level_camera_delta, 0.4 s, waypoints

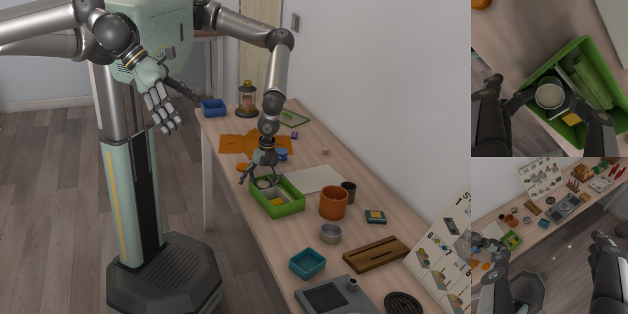R -117 408 911, 66 73 -15, -27 5 -96, 126, tips 0 -75 145, 23 74 147, 0 74 147, -23 74 147. L 112 849 1267, -3 100 0, 94 3 -33, 44, tips 0 33 145, 23 -80 145, 0 -29 146, -23 -77 145. Base. Camera 903, 1 51 86, 100 -1 0

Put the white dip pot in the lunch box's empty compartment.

R500500500500500500500 L500501502500500500485t500493499i500500500m500509498r500500500 B500500500
